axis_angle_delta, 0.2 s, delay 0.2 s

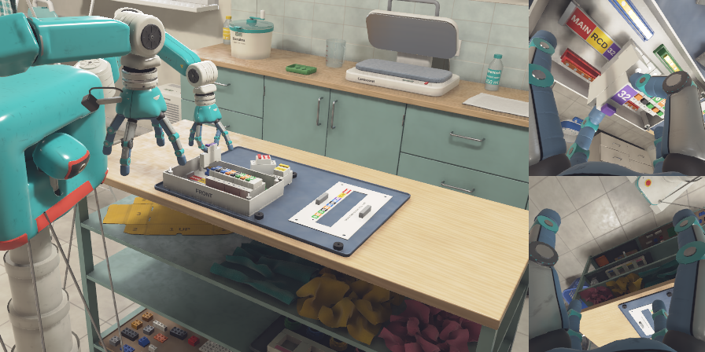R 391 -150 367, 0 0 -100, 0 100 0, 126, tips 0 -73 123, 72 0 123, 0 72 123, -72 0 123. L 290 485 142, 13 -5 -99, 33 94 -1, 38, tips 0 26 121, 75 0 122, 0 -25 121, -76 0 121. Base. Camera 832 -1024 756, -22 89 -40, 97 26 4

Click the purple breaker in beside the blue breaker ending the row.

right position: 0.0 0.0 0.0
left position: 0.2 -0.1 -4.4; rotation: 0.52 -0.46 0.72 0.7; gripper: 2.3; thumb: 0.0 -3.5 -2.4; index: 0.1 0.0 0.0; middle: 0.0 4.7 -4.2; ring: 0.0 0.0 0.0
base: 0.0 0.0 0.0
